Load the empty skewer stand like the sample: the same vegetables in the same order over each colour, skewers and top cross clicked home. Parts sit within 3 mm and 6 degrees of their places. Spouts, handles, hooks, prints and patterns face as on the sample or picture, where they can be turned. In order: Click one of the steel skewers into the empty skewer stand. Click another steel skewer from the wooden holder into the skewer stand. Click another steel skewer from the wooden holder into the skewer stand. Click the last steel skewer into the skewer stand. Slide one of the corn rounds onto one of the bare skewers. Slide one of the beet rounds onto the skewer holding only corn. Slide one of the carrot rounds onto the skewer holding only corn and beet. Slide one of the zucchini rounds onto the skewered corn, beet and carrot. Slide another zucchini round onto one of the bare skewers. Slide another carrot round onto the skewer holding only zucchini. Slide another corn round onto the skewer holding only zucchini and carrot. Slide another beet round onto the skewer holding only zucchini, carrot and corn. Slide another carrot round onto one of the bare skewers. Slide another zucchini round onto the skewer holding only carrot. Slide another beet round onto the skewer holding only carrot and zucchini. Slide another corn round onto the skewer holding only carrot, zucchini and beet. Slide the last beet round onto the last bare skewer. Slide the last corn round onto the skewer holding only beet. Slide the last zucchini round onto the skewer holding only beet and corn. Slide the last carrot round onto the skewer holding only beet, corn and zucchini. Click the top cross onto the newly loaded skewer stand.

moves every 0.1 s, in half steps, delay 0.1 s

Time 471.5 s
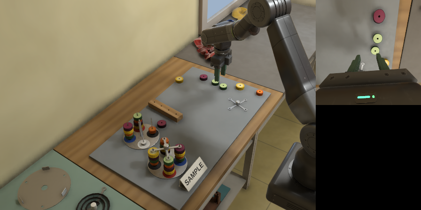C539 R555723566500600499560501580048e575609495

R513542510
R504526502
R501512498
hold
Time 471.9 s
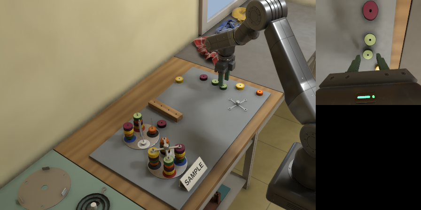C539 R559733570500600500560500580048e575615501

hold
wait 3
R498498495
hold
hold
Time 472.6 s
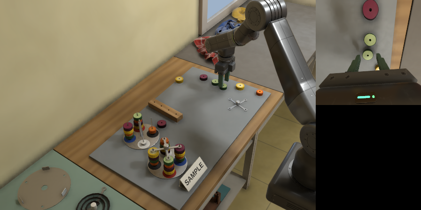C539 R559734570500600500560500580048e575615501

R499498497
hold
R499500497500500500497
R501510498500500500496
R501520498
R501522498
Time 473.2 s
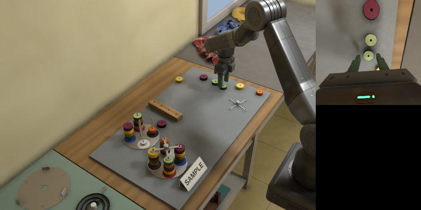C539 R558735569500600500560500580048e575616501

R499518497
R499510497
hold
R501498498
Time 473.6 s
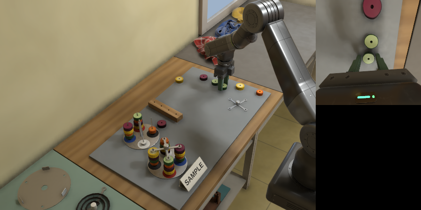C539 R558739569500600500560500580044e574618503

R502498496502500501497
hold
R501498498
hold
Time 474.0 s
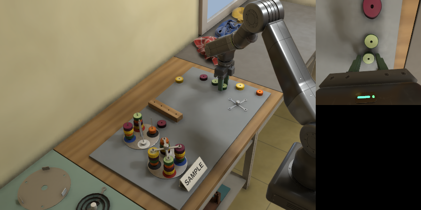C539 R558739569500600500560500580044e574618503

hold
R501498498500500500497
hold
R499498497500500500497
